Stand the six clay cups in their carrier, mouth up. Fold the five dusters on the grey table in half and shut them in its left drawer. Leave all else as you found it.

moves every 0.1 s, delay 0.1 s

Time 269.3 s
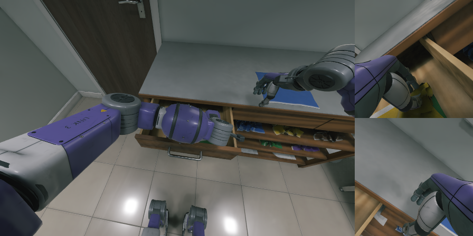C556 R581585333500600501511499599050t514514624i521579625m504579625r487580622e620537245 L541626326502599515485515402018t515470625i521437626m504436626r488436621e462565299 E508556

L500510500
L500511500
L500510500
L500507500
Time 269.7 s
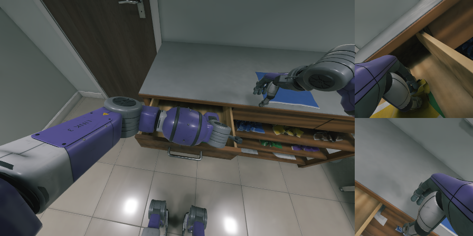C556 R581585333500600501511499599050t514514624i521579625m504579625r487580622e620537245 L541630326502599515486515402018t515470625i521437626m504436626r488436621e462568298 E508556

Lt501500500
hold
hold
L500501499t502504500i500498500m500498500r500498500
L500501498499500500500
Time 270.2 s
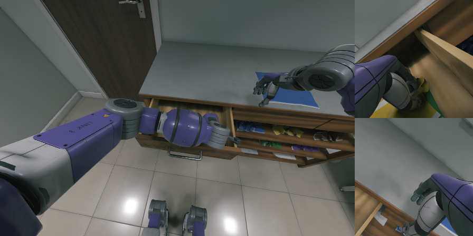C556 R581584333500600501511499599050t514514624i521579625m504579625r487580622e620537245 L541632326502599515486515402018t514469624i521437626m504436626r488436621e463568297 E508556

L500501497498500500500t502508500i500495500m500495500r500495500
L500501497498500500500t501506500i500498500m500498500r500498500
L500500497498500500500t500511500i500494500m500495500r500494500
L500500498498500501500t500508501i500498500m500498500r500498500
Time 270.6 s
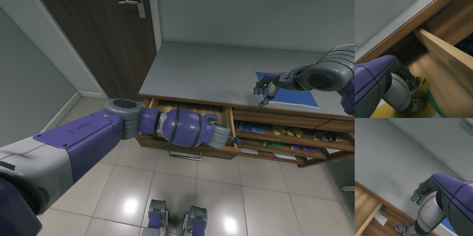C556 R581585333500600501511499599050t514514624i521579625m504579625r487580622e620537245 L541632324502599513485513402027t516474624i521433626m504432626r488432621e462568297 E508556

L499501498498500501500t500512500i500493500m500493500r500494500
L499501498498500500500t500507500i500497500m500497500r500498500
L499501497498500500500t500511500i500492500m500493500r500493500
L500501497t500507500i500495500m500497500r500497500
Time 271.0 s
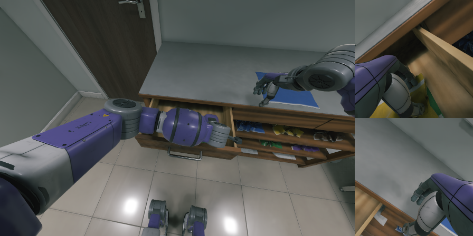C556 R581584333500600501511499599050t514514624i521579625m504579625r487580622e620537245 L541632324502600510485510402041t516483624i521428625m504427626r488426621e462568297 E508556

L500501497499500500500t500511500i500490500m500493500r500493500
L500501498499500500500i500491500
Lt500508500i500491500
hold
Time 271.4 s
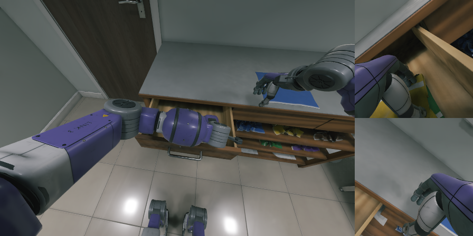C556 R581584333500600501511499599050t514514624i521579625m504579625r487580622e620537245 L541632322502600508485508401055t516490624i521420625m504420626r488419621e462568297 E508556

Lt499505500
L500500499t499500500i500499499m500501499r500501500
Lt500490500i500505500m500503499r500504500
Lt501481499i500510500m500505499
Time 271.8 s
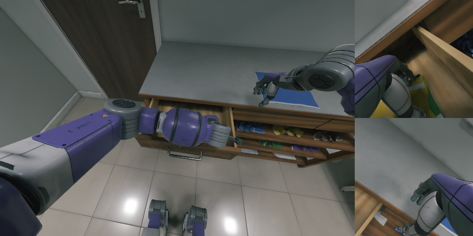C556 R581585333500600501511499599050t514514624i521579625m504579625r487580622e620537245 L541632322502600508485508401059t515491624i521415625m504420625r488419621e462568297 E508556

Lt502476497i500513499m500506499r500503500
Lt501484498m500506500r500505500
Lt500494499i500506499m500506500r500508500
Lt499502501i500502500m500505500r500508500
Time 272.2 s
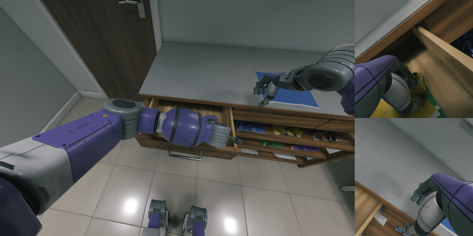C556 R581584333500600501511499599050t514514624i521579625m504579625r487580622e620537245 L541632322501600508485508401026t516469622i521428624m504427624r488425621e462569297 E508556

Li500502501m500504500r500506500
Lt500503501i500500501r500504500
Lt500503501r500503500
Lm500501500r500503500
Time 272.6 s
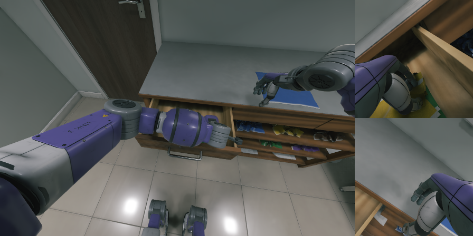C556 R581584333500600501511499599050t514514624i521579625m504579625r487580622e620537245 L541632322502600508485508401026t516472623i521430625m504432625r488433621e462569297 E508556

hold
L500501502499500500500t500504501i500498500m500498501r500498500
L500501503498500501500i500499500r500495500
L500500504t499510501i500494501m500492501r500489500e502495502
L501500504500500500500t499505500i500499500m500497500r500495500
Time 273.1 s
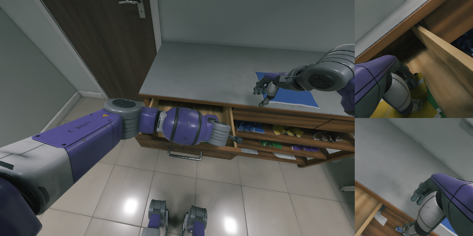C556 R581584333500600501511499599050t514514624i521579625m504579625r487580622e620537245 L541632323501600506485506401030t516475624i521428625m504430625r488431621e462568297 E508556

L501500504501500499500t499506500i500499500m500497500r500496500
L501500503502500500500
Lr500499500
hold
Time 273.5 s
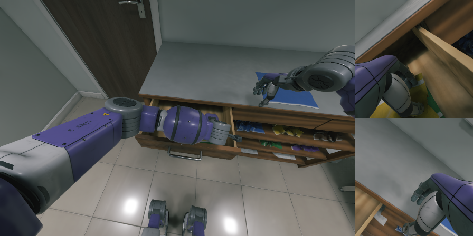C556 R581585333500600501511499599050t514514624i521579625m504579625r487580622e620537245 L541632325501600508485508401040t515481624i521427625m504426625r488426622e463568298 E508556

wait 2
L500502500498500500500
L500503501497500500500t500497500i500502500m500503500r500503500
L500502502497500500500t501493499i500503499m500502499r500506500
L500501502498500500500t502481496i500510498m500505498r500506500
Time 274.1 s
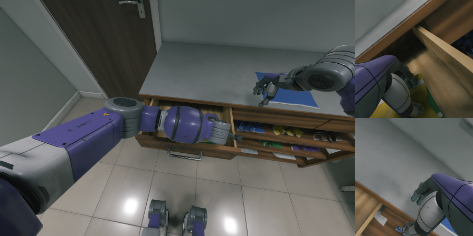C556 R581585333500600501511499599050t514514624i521579625m504579625r487580622e620537245 L541633325501600506485506401039t514481624i521427625m504427625r488426622e463567298 E508556

L500501502t503470491i500516496m500508497r500504500
L500501502499500500500t503472491i499516496m500509498r500503500
L500500502t502482493i499512497m500508499r500504500
L500500502t501489496i500510497m500507499r500506500
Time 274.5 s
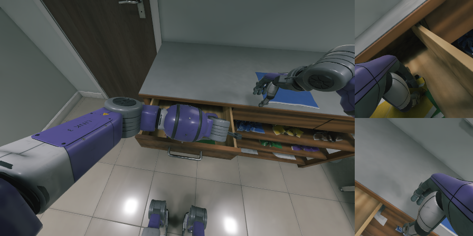C556 R581585333500600501511499599050t514514624i521579625m504579625r487580622e620537245 L541633325501600503485504401003t517456618i521440622m504435623r488433622e463567298 E508556

L501500502t501489496i500512497m500506499r500506500
L501500502t501487495i500513496m501506499r500505500
L500500502t501486494i499514495m501507498r500504500
L500501502t501485493i499515495m500508498r500504500
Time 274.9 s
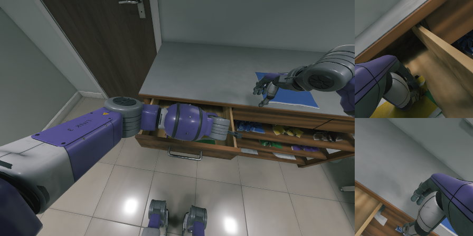C556 R581585333500600501511499599050t514514624i521579625m504579625r487580622e620537245 L541633326501600503485503401000t517455619i521440624m504439623r488439622e463567298 E508556

L500501502t501484493
L500501502i499516494m500508497r500502500
Lt502482492i499517494m501508497r500502500
L500501501r500502500
